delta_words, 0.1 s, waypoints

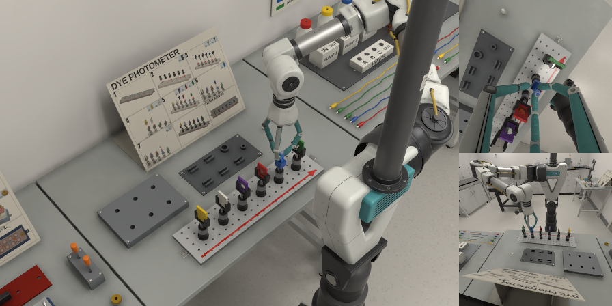R 141 1274 1134, 1 100 -2, 69 -2 -73, 17, tips 0 -20 199, 11 5 199, -11 5 198. Base. Camera 1406, 0 75 67, 100 0 0

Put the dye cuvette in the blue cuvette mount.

R down 7 away 1 tipaway 0 close 15t500500500i495499498m505499499 B500501500
